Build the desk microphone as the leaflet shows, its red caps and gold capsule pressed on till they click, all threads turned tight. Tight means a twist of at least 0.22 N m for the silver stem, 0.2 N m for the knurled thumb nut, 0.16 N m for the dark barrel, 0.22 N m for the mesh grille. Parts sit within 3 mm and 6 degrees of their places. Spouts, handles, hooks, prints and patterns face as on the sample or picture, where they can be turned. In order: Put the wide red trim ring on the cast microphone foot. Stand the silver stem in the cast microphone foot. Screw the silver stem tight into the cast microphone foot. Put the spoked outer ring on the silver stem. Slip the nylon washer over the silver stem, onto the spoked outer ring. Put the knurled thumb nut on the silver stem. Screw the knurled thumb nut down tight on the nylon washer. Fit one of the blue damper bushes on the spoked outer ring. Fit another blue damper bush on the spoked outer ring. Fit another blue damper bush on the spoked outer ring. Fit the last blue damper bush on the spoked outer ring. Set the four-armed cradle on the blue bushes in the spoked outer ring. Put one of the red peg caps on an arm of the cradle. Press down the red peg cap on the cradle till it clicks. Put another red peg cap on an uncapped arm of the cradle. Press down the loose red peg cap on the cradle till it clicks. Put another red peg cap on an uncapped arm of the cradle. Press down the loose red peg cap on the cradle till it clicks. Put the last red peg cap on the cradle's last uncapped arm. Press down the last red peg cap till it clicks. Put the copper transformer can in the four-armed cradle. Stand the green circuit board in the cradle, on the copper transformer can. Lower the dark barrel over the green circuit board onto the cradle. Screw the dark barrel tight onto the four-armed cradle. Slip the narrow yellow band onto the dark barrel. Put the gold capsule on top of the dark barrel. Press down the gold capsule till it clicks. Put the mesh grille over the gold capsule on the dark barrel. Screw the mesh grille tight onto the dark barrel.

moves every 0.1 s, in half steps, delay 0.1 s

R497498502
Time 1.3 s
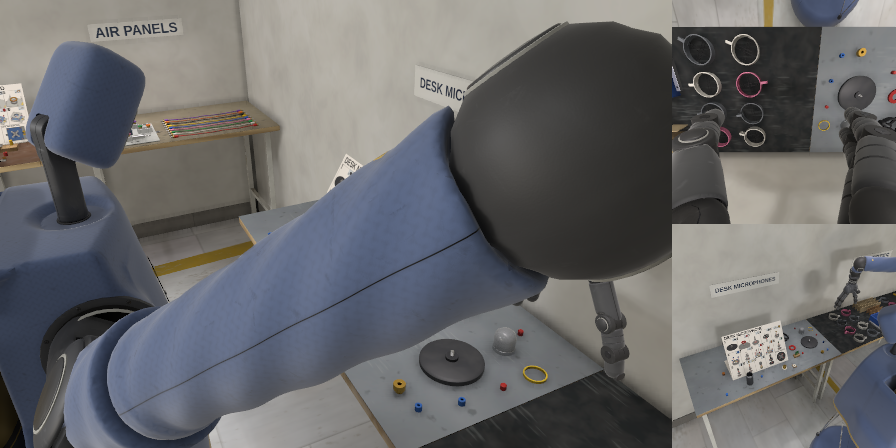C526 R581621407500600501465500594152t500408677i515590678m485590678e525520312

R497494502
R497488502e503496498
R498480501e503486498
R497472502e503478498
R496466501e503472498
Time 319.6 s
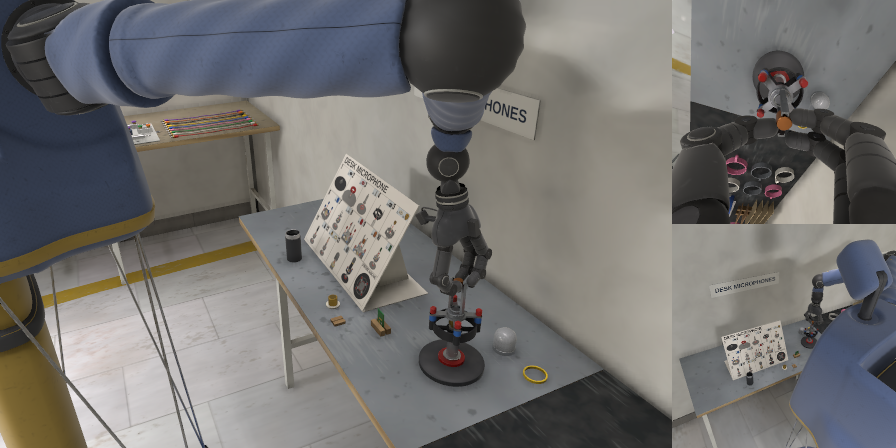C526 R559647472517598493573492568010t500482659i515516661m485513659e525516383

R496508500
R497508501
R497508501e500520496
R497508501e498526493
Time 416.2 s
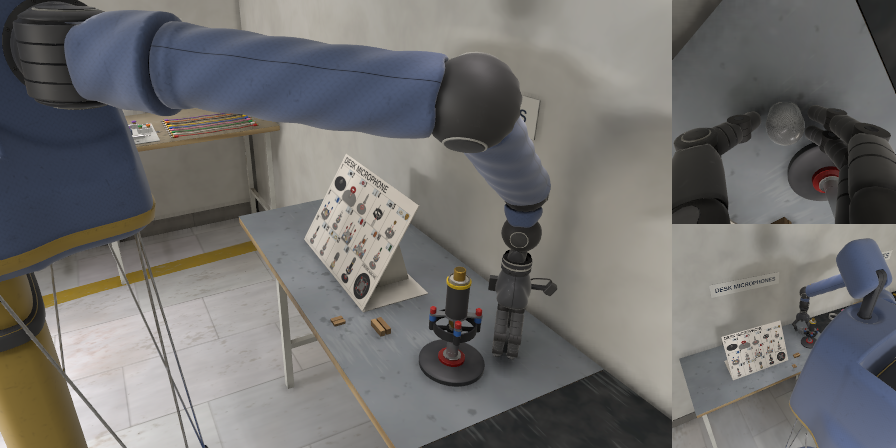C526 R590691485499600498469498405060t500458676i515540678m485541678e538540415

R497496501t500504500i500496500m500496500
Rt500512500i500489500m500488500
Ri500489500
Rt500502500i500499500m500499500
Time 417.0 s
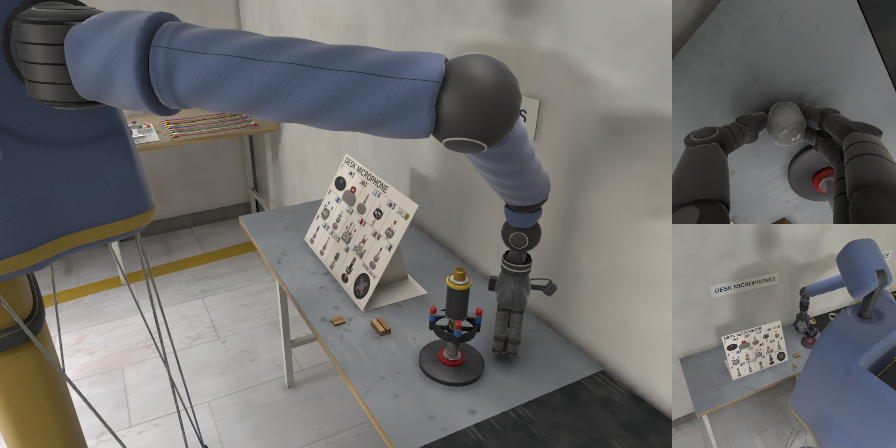C526 R590691485500600498469498405040t500469676i515531677m485531677e538540415

Rm500492499
hold
hold
R497488501500496500500
R497476501500492500500
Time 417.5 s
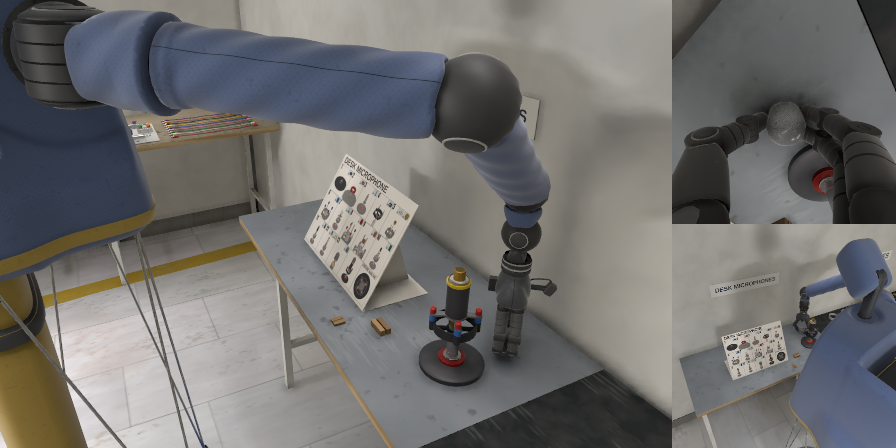C526 R590691485500600498469498405039t500469676i515531677m485530678e538540415

R496458499500484500500e501474498
R494440498500478500500
R494416500500470500500
R490402498498464499500
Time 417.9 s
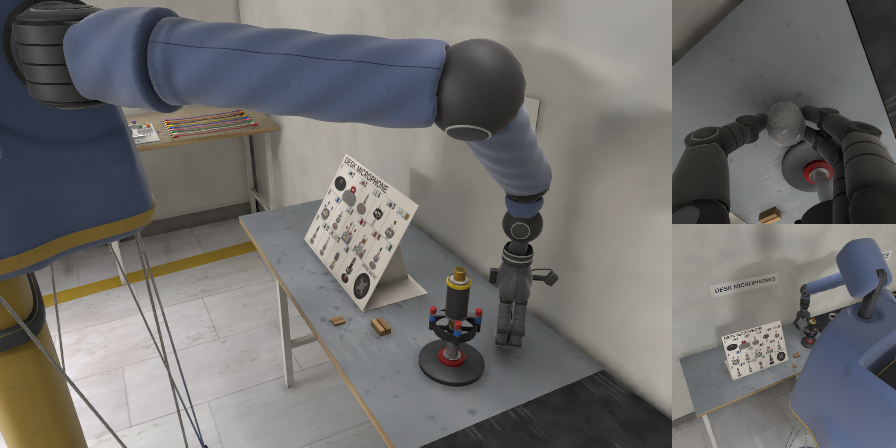C526 R589684485500600499479499402039t500469676i515531677m485530678e538534413

R484392496500458500500e488454468
R479388494499456502500e486462456
R471388491499456502500
R467386490497456501500
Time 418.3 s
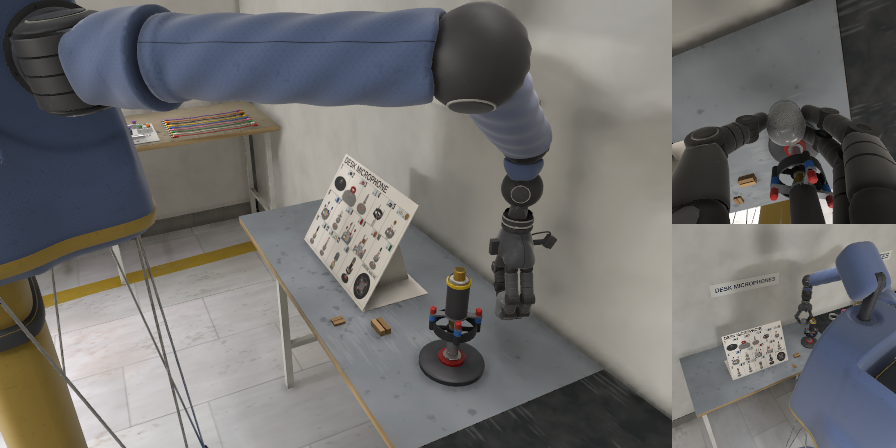C526 R586663484501600499508499400039t500469676i515531677m485530678e535524404

R454396485497454501500
R446398484499454502500
R436406478499456502500
R428414475499456502500
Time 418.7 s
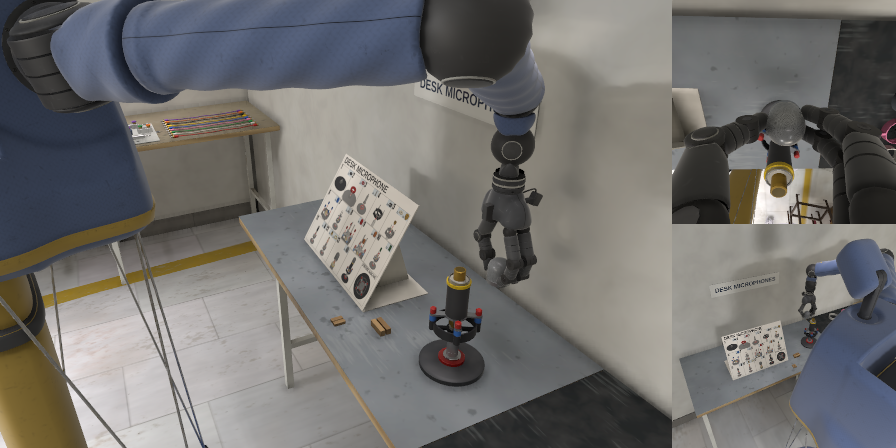C526 R578641481502600499540498408039t500469676i515531677m485530678e530514393

R426422475497458501500e471472451
R431434479497462501500e475478459
R440462482499468502500e478482466
R452492486499472502500e486492480
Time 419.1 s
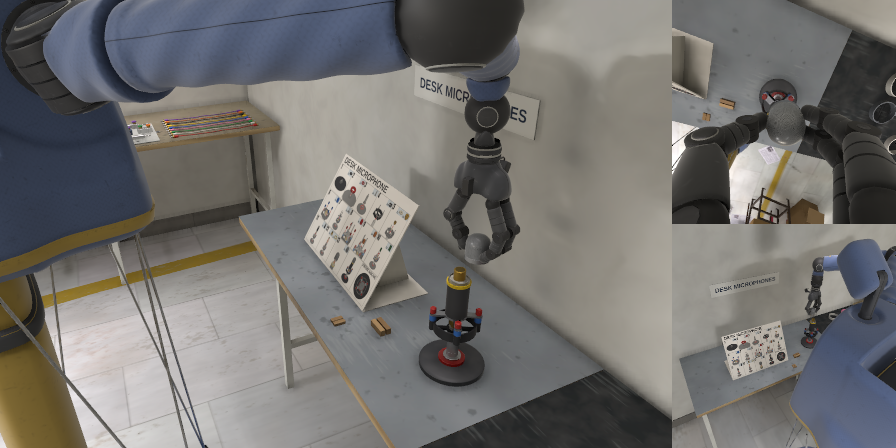C526 R564625475503600499565497424039t500469676i515531677m485530678e523508381

R469516491499480502500
R484526496499488502500
R494524500
R496514500499498502500
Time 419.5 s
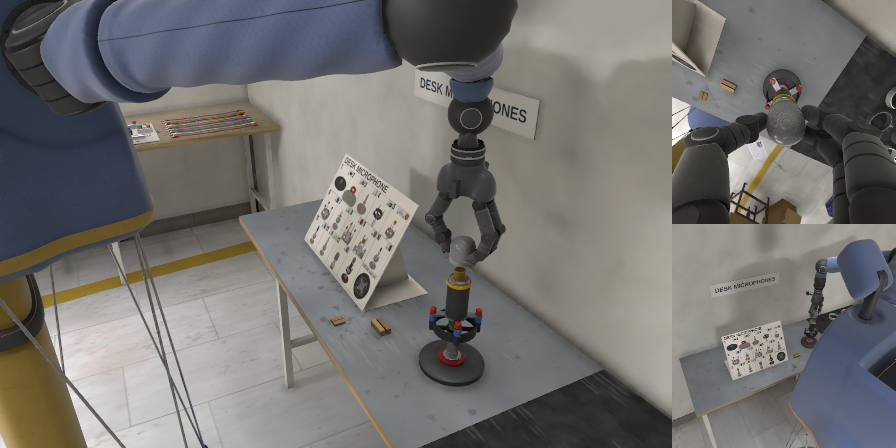C526 R557627473503600499576497435039t500469676i515531677m485530678e521508378

R496504500
R496500500
R496498500
hold
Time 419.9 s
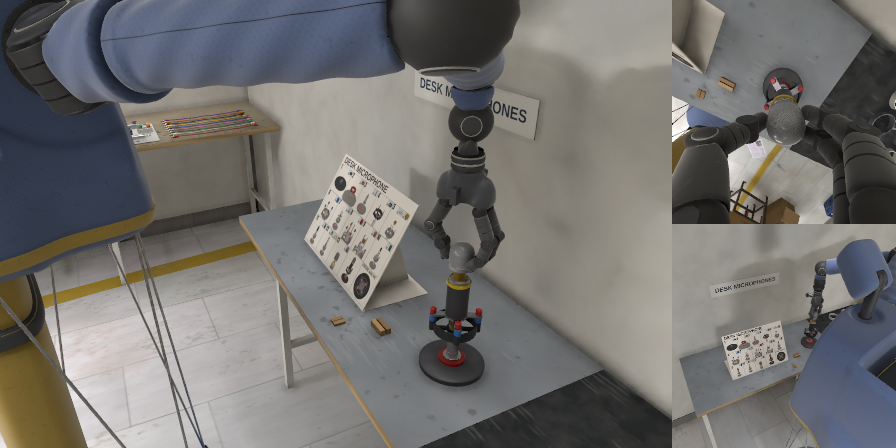C526 R557629473502600499577498436039t500469676i515531677m485530678e522509378

R497498501
hold
hold
hold
hold
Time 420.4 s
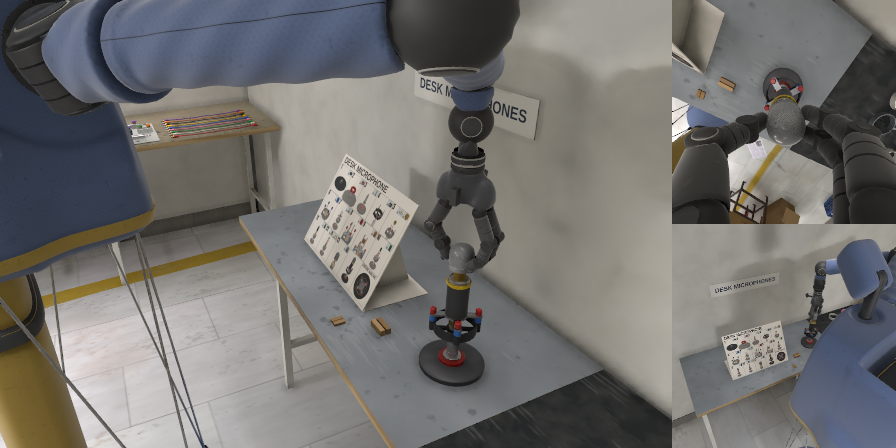C526 R557630473502600499577498436039t500469676i515531677m485530678e522509378

R496498500
R496500500
R496504500
R497506501
R497506501
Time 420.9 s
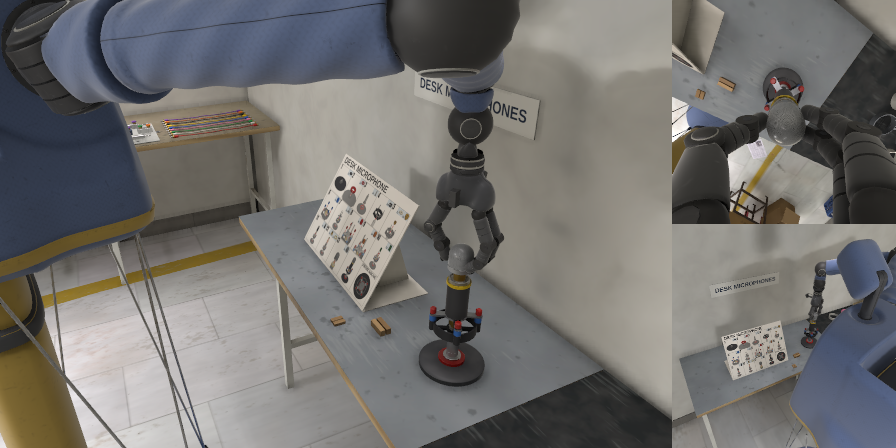C526 R557631473502600499577498436039t500469676i515531677m485530678e522509378

R497506501
R496506500
R496506500
R497506501
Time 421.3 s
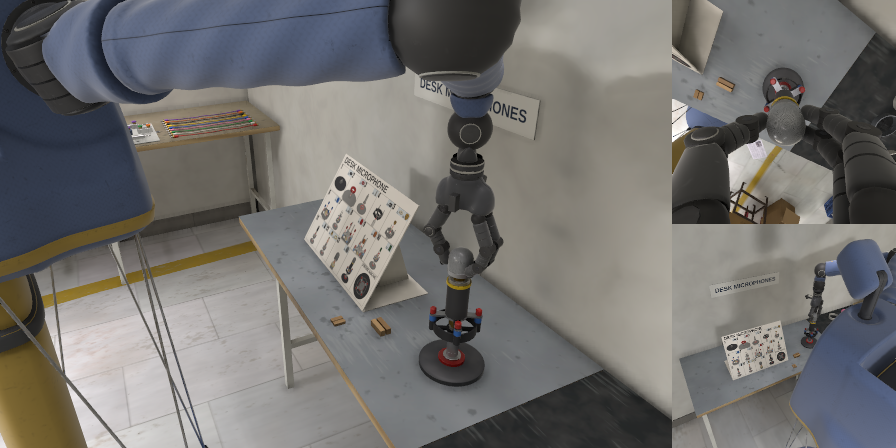C526 R557633473502600499577498436039t500469676i515531677m485530678e522510379

R497506501
R497508501
R498508499m500492498
R498506499
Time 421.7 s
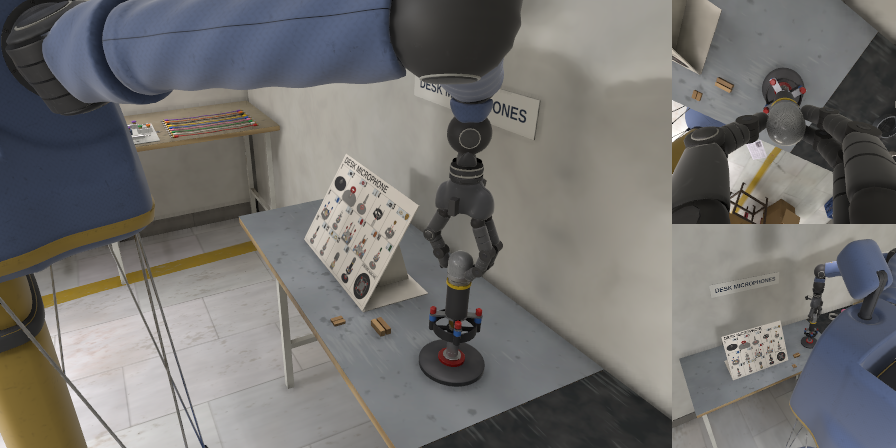C526 R557635473502600499577498436039t500469676i515531677m485530678e523511379

R496506500
R495506502
R497496501
hold
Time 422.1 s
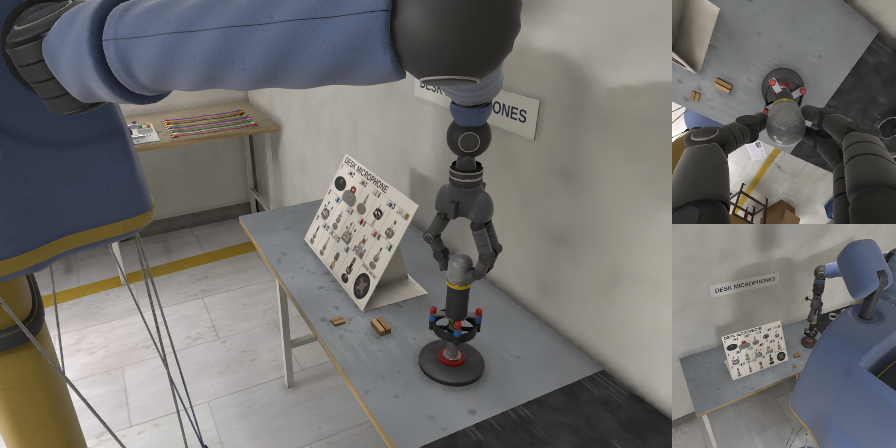C526 R557636473502600499577498436039t500469676i515530677m485530678e523511380

hold
hold
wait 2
R497498501501532498500
R497498503500566500500
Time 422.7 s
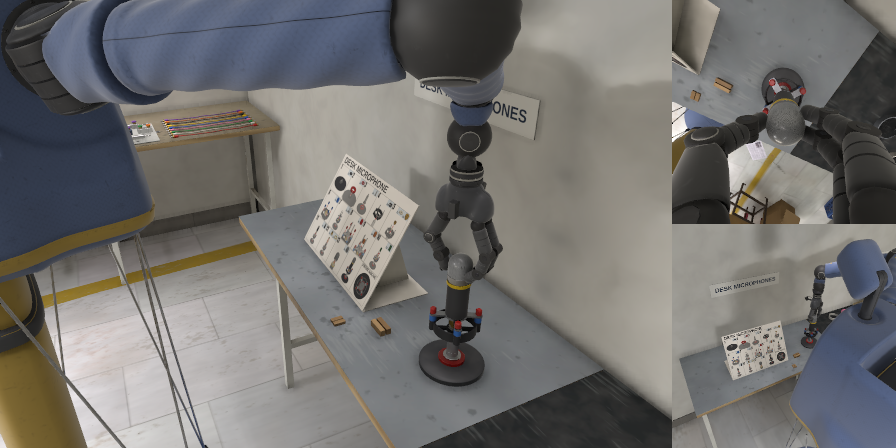C526 R557636473502600499577498436039t500469676i515530677m485530678e523511379

R497498501500586500500e503510503
R499498502500594500500
R499498502500598500500
R499498502500598500500e502508505
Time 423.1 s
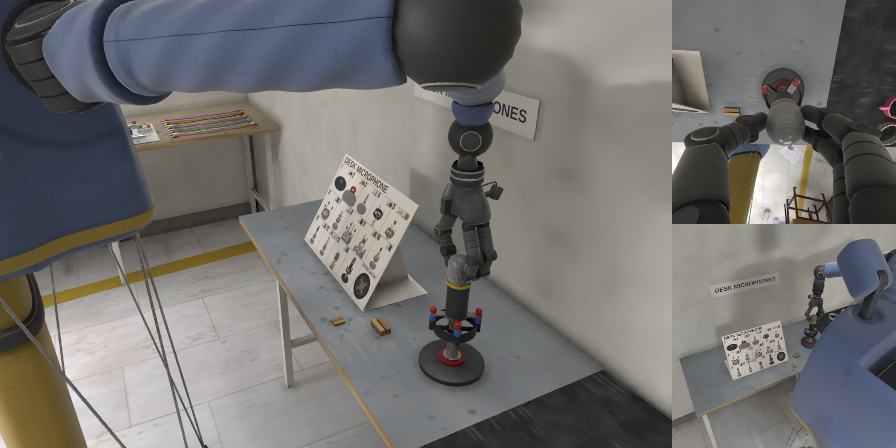C526 R558636474501600498531498405039t500469676i515530677m485530678e523513380

R499498502500600500500
R500498500500602500500
R500498500500602500500e498510493
R500498500498602499500
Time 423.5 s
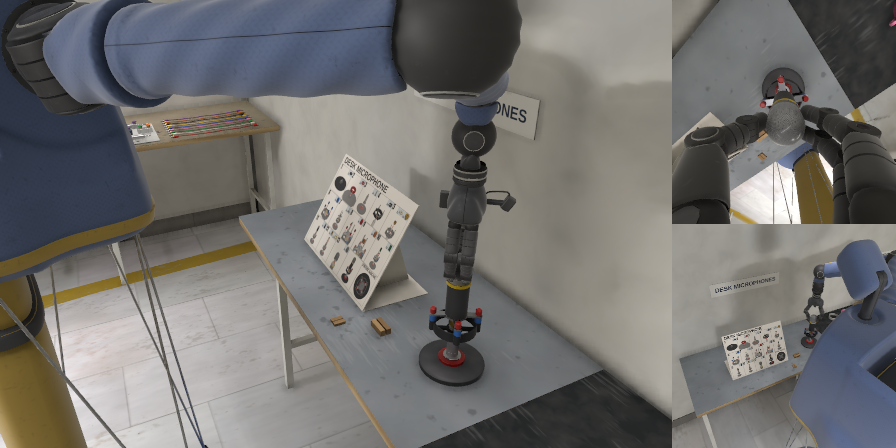C526 R558636474499600499460498409039t500469676i515530677m485530678e523515379

R500498500498604499500
R498498499500602500500e495512490
R499498497500600500500
R497498497500598500500
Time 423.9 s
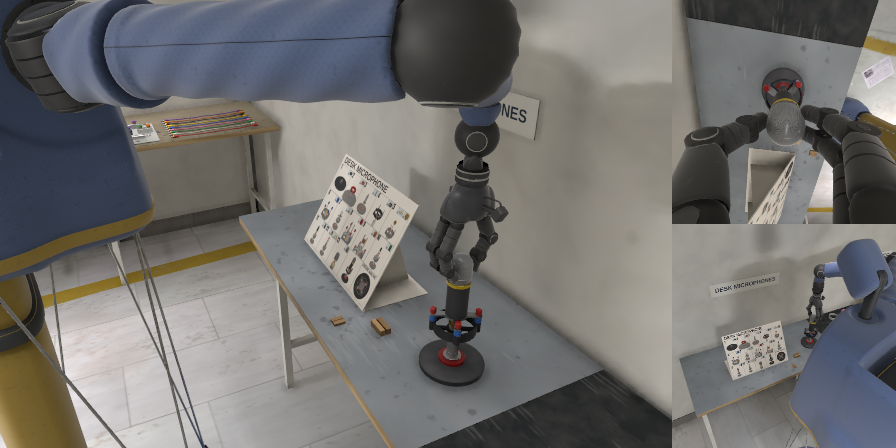C526 R558636473498600500408498460039t500469676i515530677m485530678e523516379

R497498497500598500500e495510492
R496498499500598500500
R496498499500598500500
R496498499498598499500e498510495
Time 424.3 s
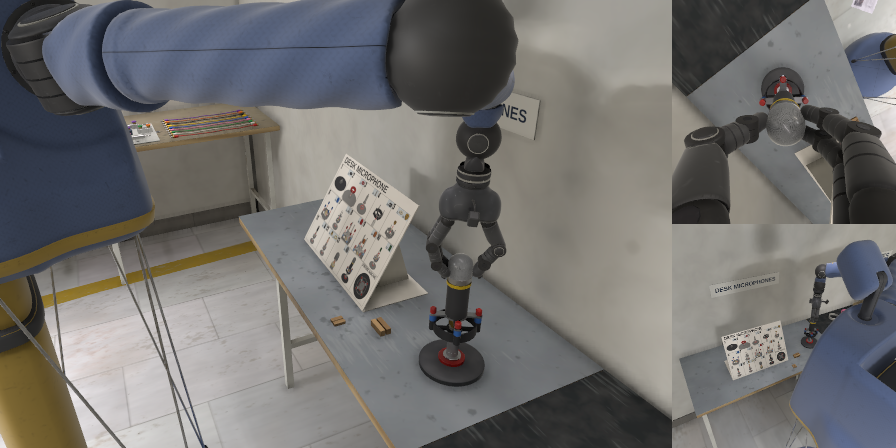C526 R558636473498600502405498530039t500469676i515530677m485530678e522518376

R496498499498600499500
R496498499500600500500
R496498499500598500500e494508487
R494498498500598500500
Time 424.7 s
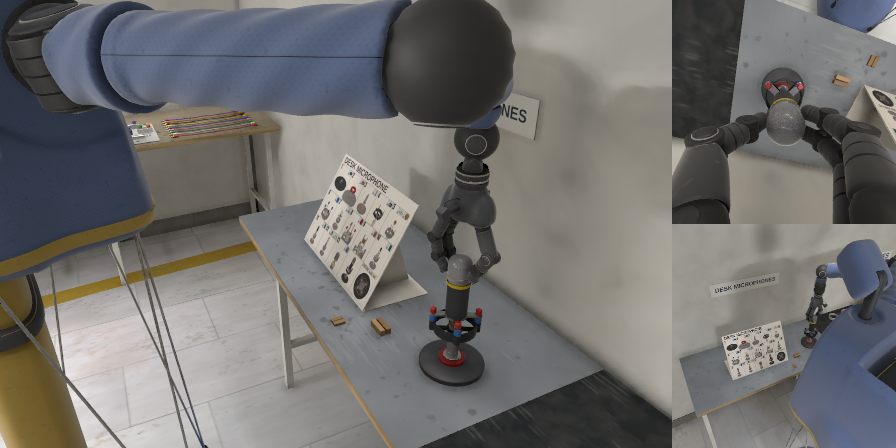C526 R558636473499600502448498586039t500469676i515530677m485530678e521520374

R496498500500598500500
R496498500500600500500e498506495
R496498500500600500500
R495498502500598500500
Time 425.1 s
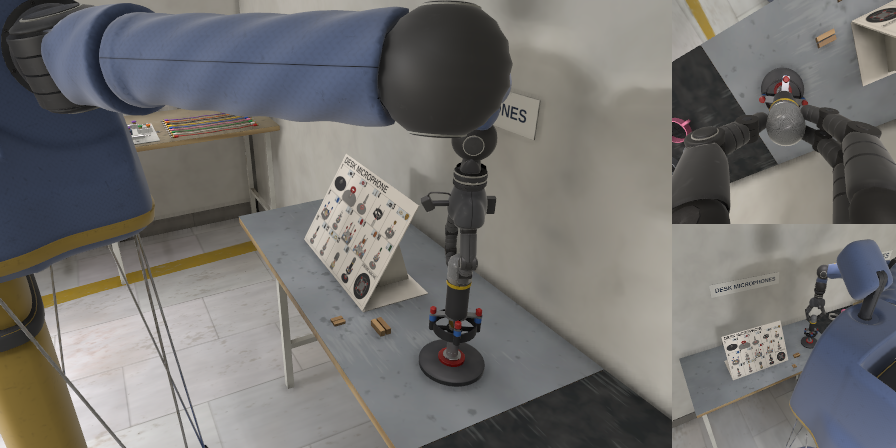C526 R558636472501600503518497598039t500469676i515530677m485530678e520521373

R493498502500598500500e500506500
R495498502500598500500
R495498502500598500500
R495498502500594500500
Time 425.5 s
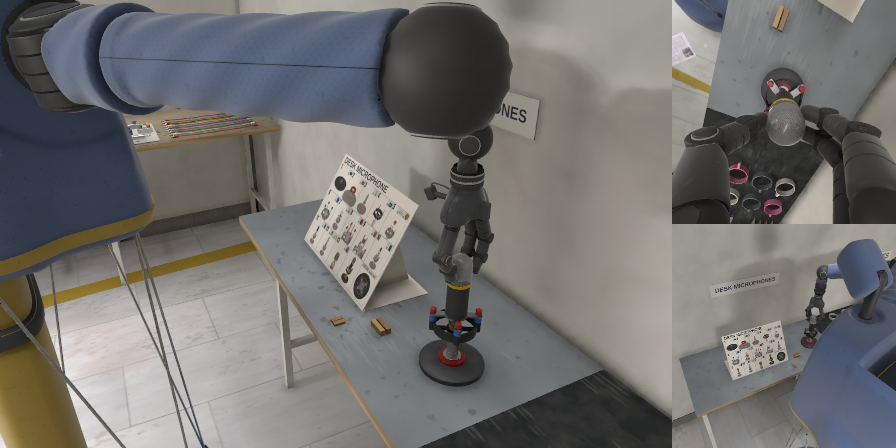C526 R557636473502600502578497563039t500469676i515530677m485530678e521522373

R497498503500586500500e504504508
R497498503500562500500
R497498501500528500500
hold
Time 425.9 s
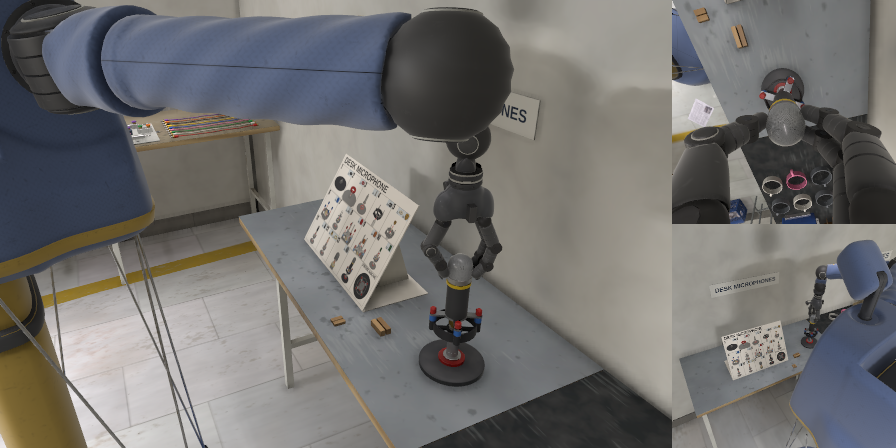C526 R557636473503600501600497508039t500469676i515530677m485530678e521523374

hold
R497498501500496500500t500507498i500494499m500494498
R497498503500488500500t500502500i500498500m500498500
R497498501500462500500t500499500i500501500m500501500
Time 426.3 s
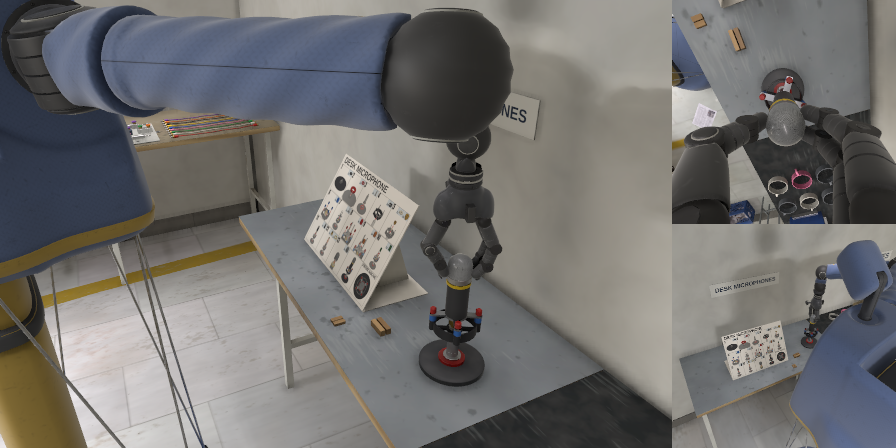C526 R557636473503600501600497507039t500469676i515531677m485530677e521523374

R497498501500434500500t500498500i500502500m500502500e499496497
R498498499500414500500t500497500i500503500m500504500
R498496499500406500500m500503500
R496498499500404500500
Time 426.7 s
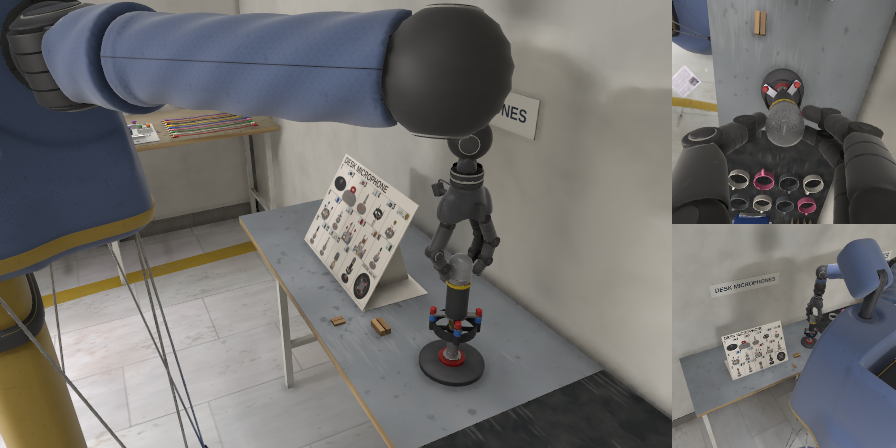C526 R557636473502600502585497553045t500465676i515533678m485533678e521522374

R498496499501404498500t500499500i500501500m500502500e497494497
R500496500501404498500t500499500i500501500
R499496502500406500500t500498500i500501500
R497498501500406500500
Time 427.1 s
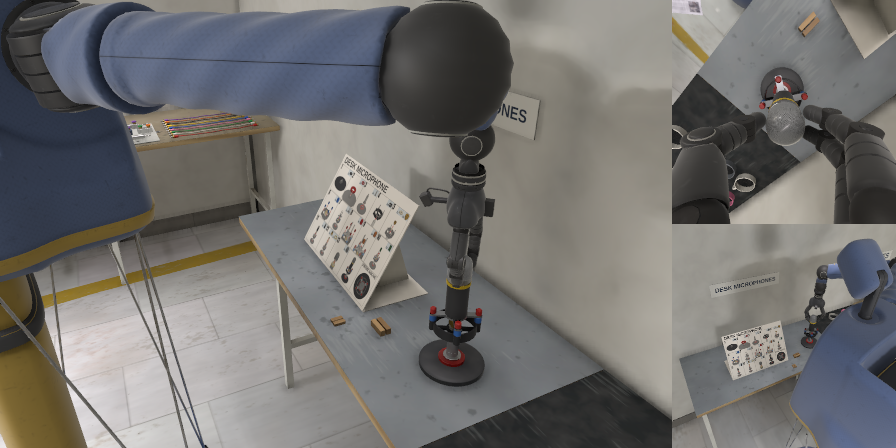C526 R558636473501600503530497595048t500464676i515534678m485535678e521521373

R497498501500404500500e502492505
R499496502500402500500i500501500
R499494502500400500500
R497496501500400500500
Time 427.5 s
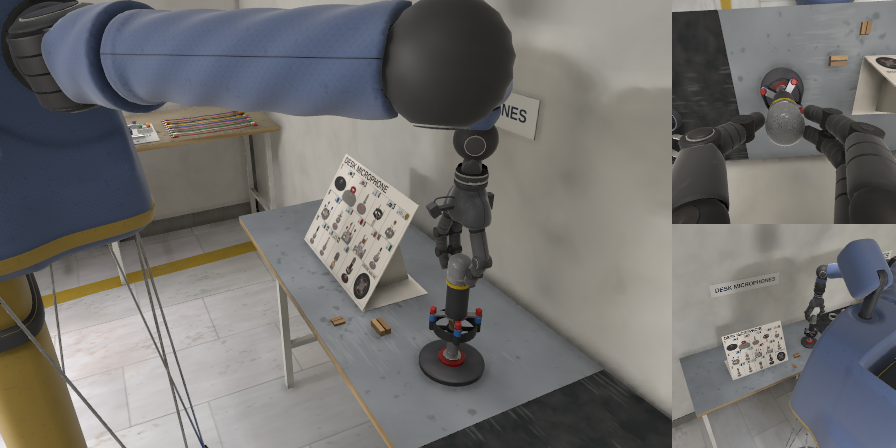C526 R558636473499600503461497592050t500463676i515535678m485535678e521520375

R497498501501400498500e502492505
R499498502501400498500
R497496501500402500500
R497496503498402499500e508492514
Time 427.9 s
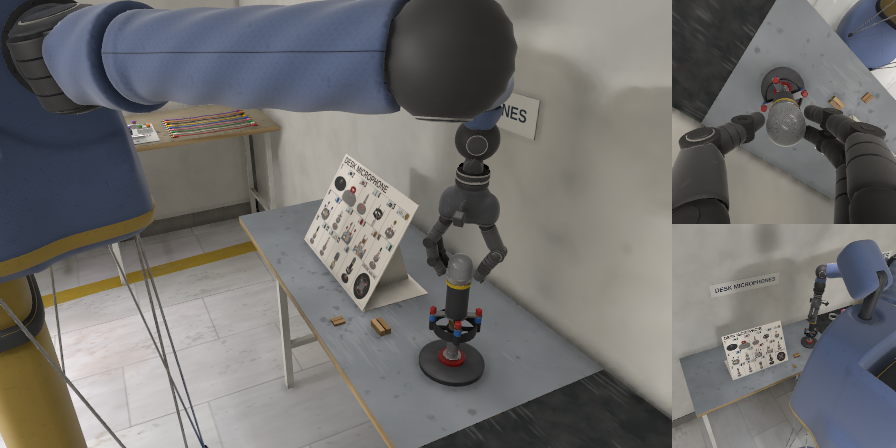C526 R558637473498600502410498543050t500463676i515535678m485535678e522519376

R497496503498400499500
R497496503500400500500
R496498500500400500500e504494508
R496498500500400500500
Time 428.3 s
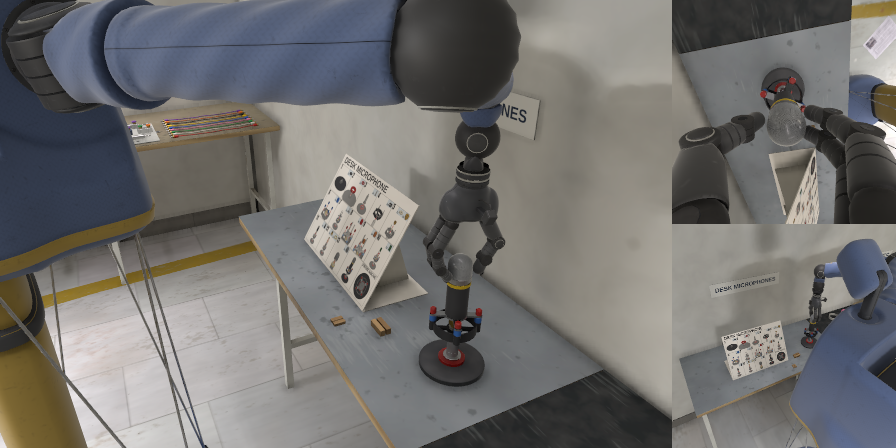C526 R558637473498600500404498473050t500463676i515535678m485535678e523517378

R495496502500400500500
R495496502500400500500e502492505
R495496502501402498500
R496496500500402500500t500501500i500499500m500499500
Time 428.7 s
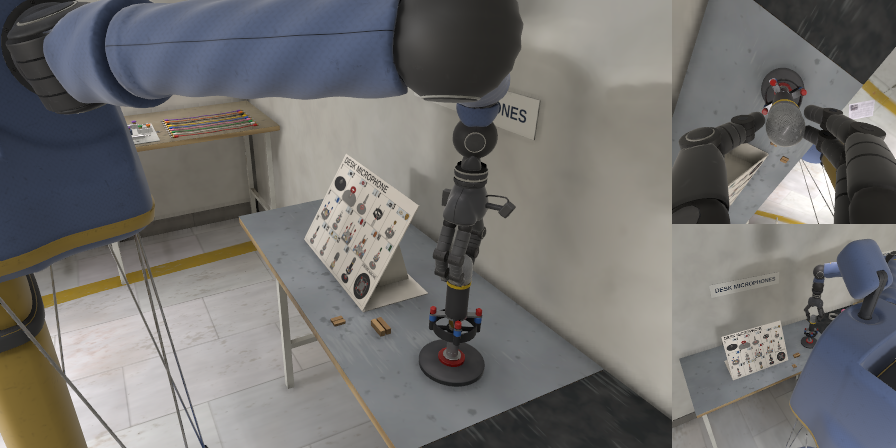C526 R558637474499600498447498415050t500463676i515535678m485535678e524515380

R496496500500406500500t500502500e499494497
R497496501500414500500t500500501i500500501m500500501
R497496501500442500500t500504500i500496500m500496500
R496496500500474500500t500505500i500495500m500495500
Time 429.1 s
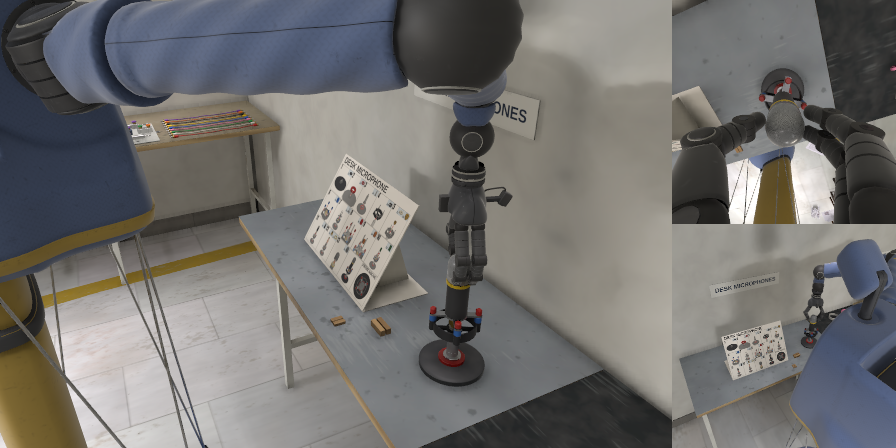C526 R558636474501600498508498400049t500464677i515535678m485535678e524513380

Rt500505500i500495500m500495500
Rt500501500i500499500m500499500
Rt500504498i500498499m500497499
Rt500509497i500495498m500494498
Rt500512497i500492498m500492498
R497496501500502500500
R497496501500524500500t500511497i500492498m500491498
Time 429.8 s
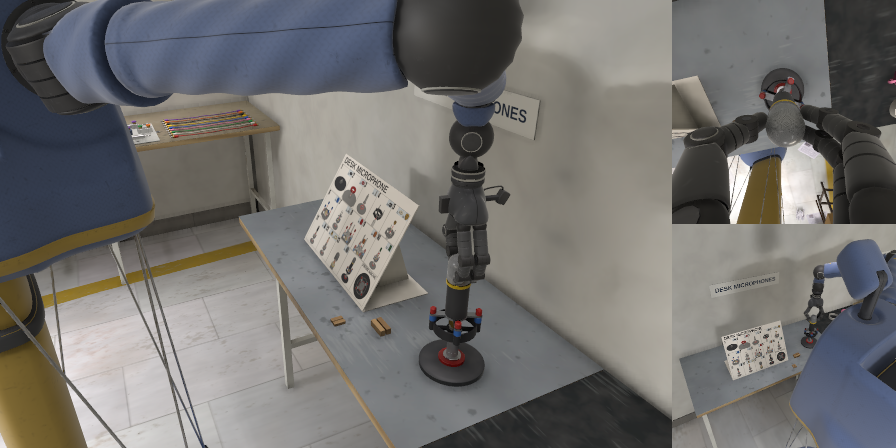C526 R558637474501600498514498401039t500469676i515530677m485530678e524514380

R497496501500556500500e500504496
R497496501500582500500
R498496499500594500500e500508500
R498496499500600500500
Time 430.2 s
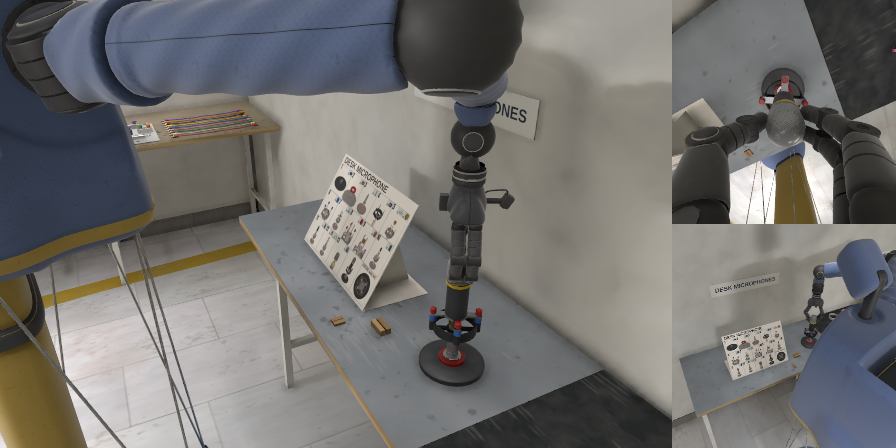C526 R558637474500600498479498402039t500469676i515530677m485530678e524514380

R498496499501600498500
R498496499500600500500e498510495
R498496499500602500500
R497496501498602499500
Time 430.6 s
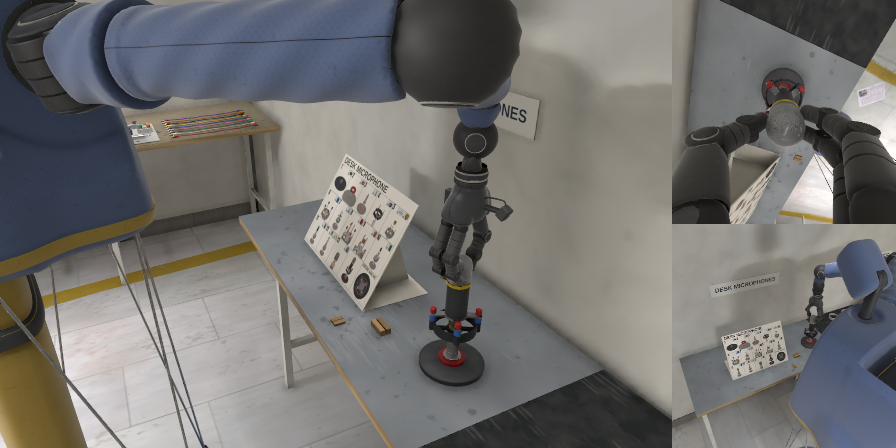C526 R558637473498600499420498441039t500469676i515530677m485530678e523516379

R496496500498600499500e497510490
R496496500500600500500
R496496500500602500500
R496496499500602500500e495508492
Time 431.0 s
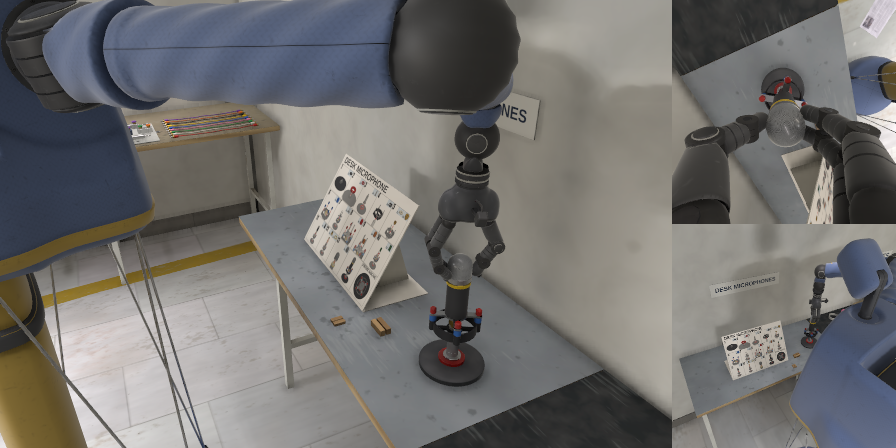C526 R558637473498600501401498510039t500469676i515530677m485530678e523518377

R497496501500600500500
R497496501500598500500
R496498500500598500500e495510490
R496496500500598500500
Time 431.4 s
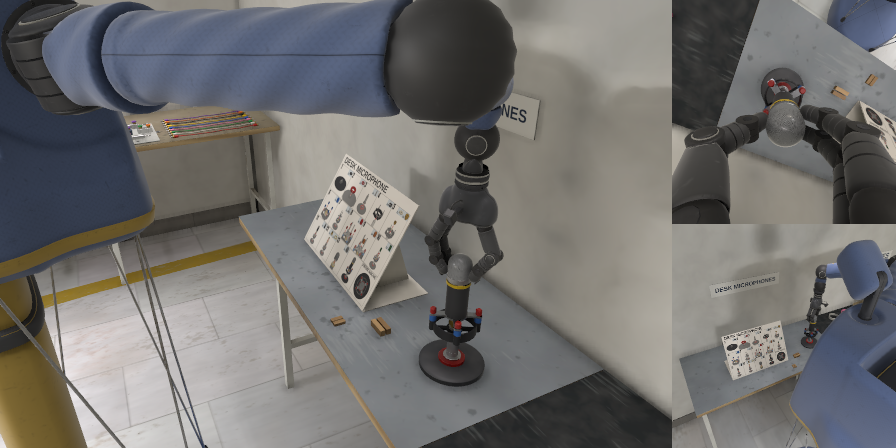C526 R558637473499600502433498574039t500469676i515530677m485530678e521520375

R496496500500596500500
R496498500500596500500e498508499
R497498503500598500500
R497496503500598500500
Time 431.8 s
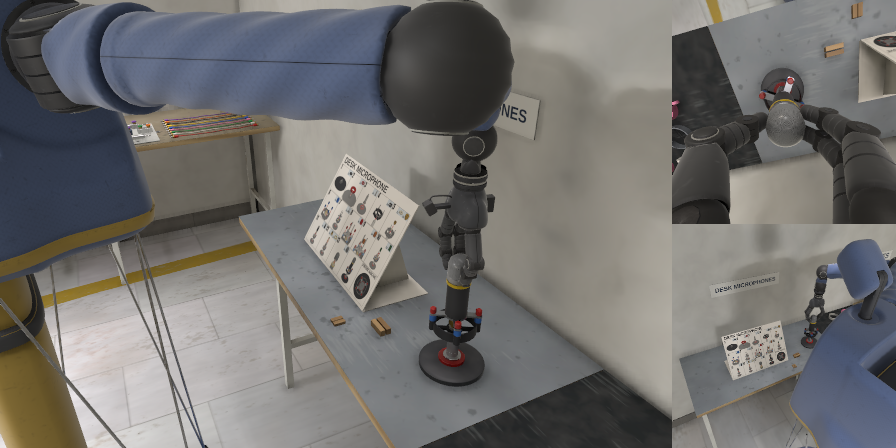C526 R558637473500600503497497600039t500469676i515530677m485530678e521521374

R497496501500596500500e499504497
R497498501500596500500
R497496503500596500500
R497496503500598500500
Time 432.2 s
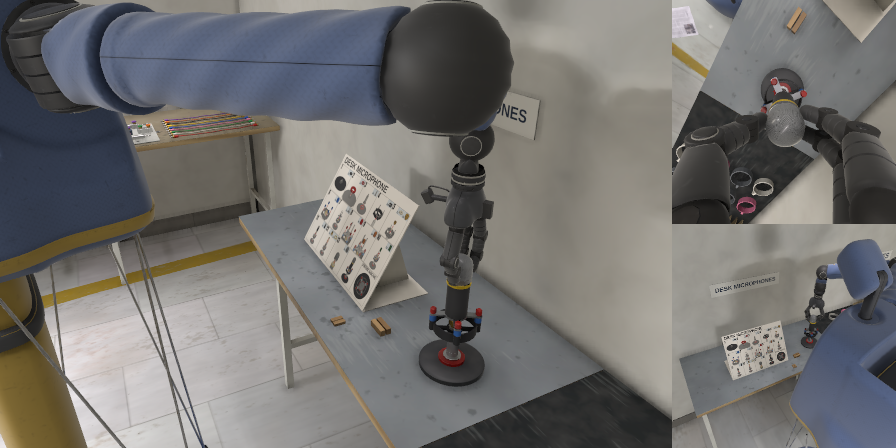C526 R558637473502600502562497578039t500469676i515529677m485530678e521522374

R497498501500596500500e501506503
R497496501500590500500
R497496501498574499500
R497498501498542499500
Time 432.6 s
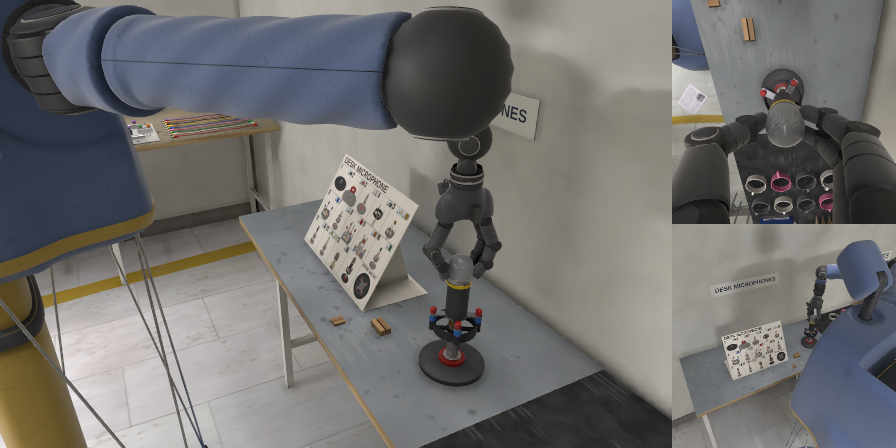C526 R557637473502600501598498521039t500468676i515529677m485530678e521523375

hold
hold
R496496499501496498500i500494499m500492498
R496496499500488500500t500505499i500497500m500496499
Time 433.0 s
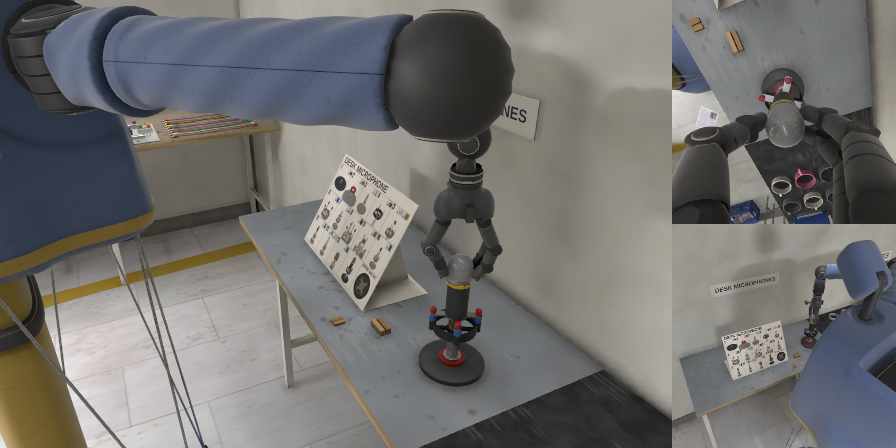C526 R557637473502600500600498502039t500469676i515529677m485530678e522524375

R496496499500462500500t500499500i500501500m500501500e496496492
R497496501500434500500t500498500i500501500m500502500
R497496501500414500500t500497500i500503500m500503500
R498498499500408500500t500497500i500503500m500503500e496498492
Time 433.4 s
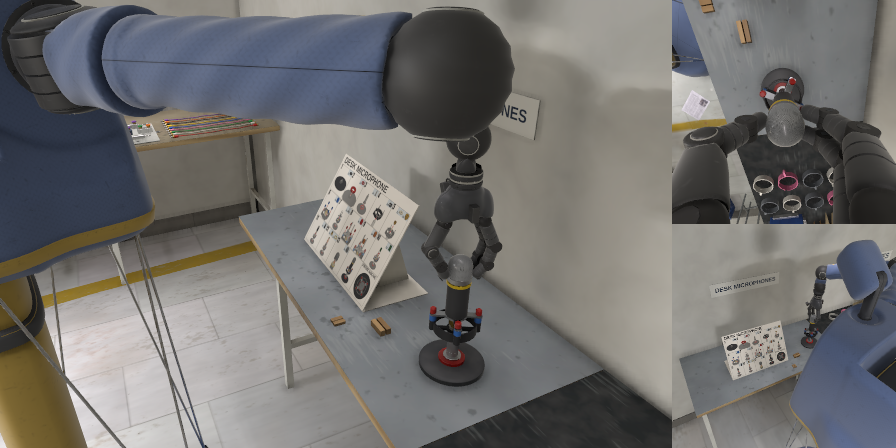C526 R557637473503600501596497528042t500467676i515531678m485531678e521523375

R498498499500406500500
R498496499500404500500m500502500
R497496501500404500500i500502500e499496497
R498496499500404500500
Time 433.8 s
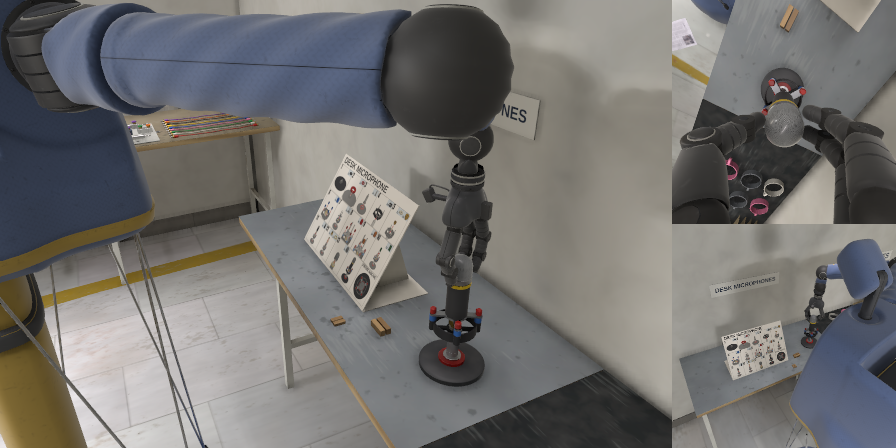C526 R558637473502600502556497583047t500464676i515534678m485534678e521522374

R497496501500404500500m500501500
R496498500500404500500t500499500e501496503
R497496501500404500500
R499496502500404500500
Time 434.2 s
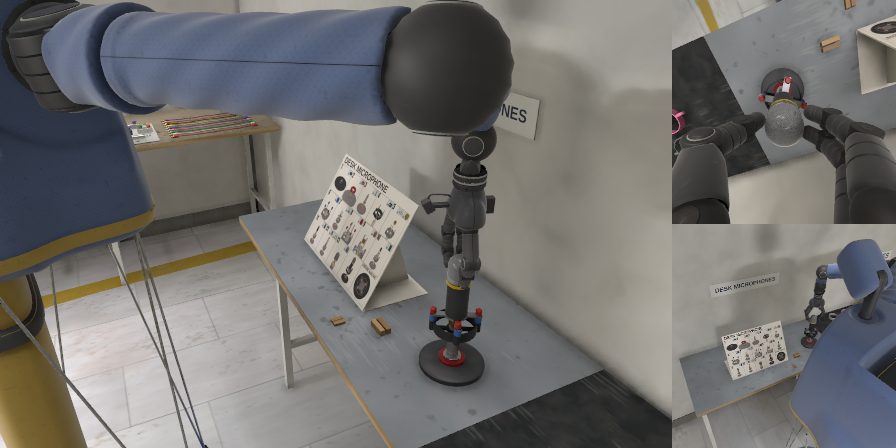C526 R558637473500600502490498599049t500464676i515535678m485535678e521521374

R499496502500402500500e503494503
R497496501500400500500
R497496501500400500500
R497498501500400500500e505494510
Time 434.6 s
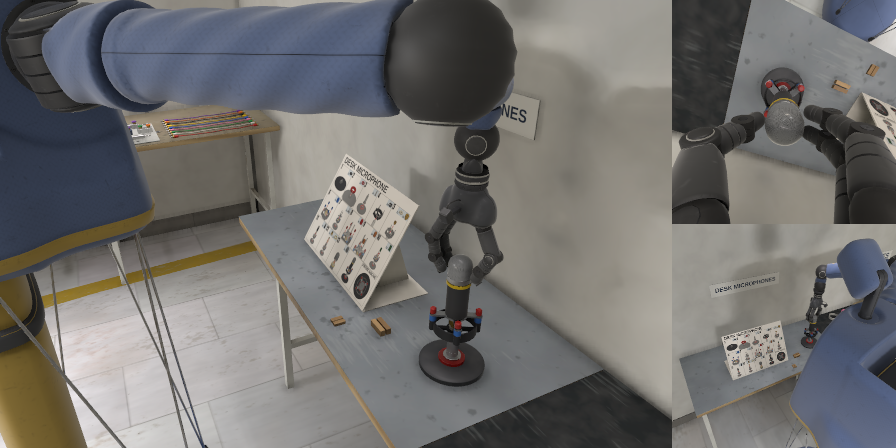C526 R558637473499600502427498568050t500463676i515535678m485535678e522519376

R497498501501400498500
R497496501501400498500e502490505
R496496500500400500500
R497496503500400500500
